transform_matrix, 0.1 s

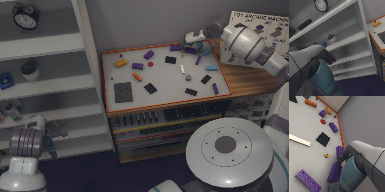R 868 -432 28, 14 -12 -98, 70 72 1, 43, tips 21 14 153, 21 102 154, 8 54 93. L 561 473 274, 0 0 -100, -100 0 0, 119, tips 21 14 152, 30 -130 154, 6 -130 154. Camera 28 340 1183, 49 -26 -83, -47 -88 0
right matrix: -0.706 0.695 0.136 0.868 0.686 0.719 -0.115 -0.432 -0.178 0.012 -0.984 0.028; gripper: 0.043; thumb: 0.021 0.014 0.153; index: 0.021 0.102 0.154; middle: 0.008 0.054 0.093
left matrix: 0.000 -1.000 -0.001 0.561 -1.000 0.000 -0.001 0.473 0.001 0.001 -1.000 0.274; gripper: 0.119; thumb: 0.021 0.014 0.152; index: 0.030 -0.130 0.154; middle: 0.006 -0.130 0.154

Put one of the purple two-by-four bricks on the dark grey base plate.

right matrix: -0.705 0.695 0.142 0.868 0.686 0.719 -0.111 -0.432 -0.179 0.019 -0.984 0.032; gripper: 0.024; thumb: 0.021 0.022 0.153; index: 0.021 0.093 0.154
left matrix: -0.001 -1.000 -0.001 0.561 -1.000 0.001 0.000 0.472 0.000 0.001 -1.000 0.274
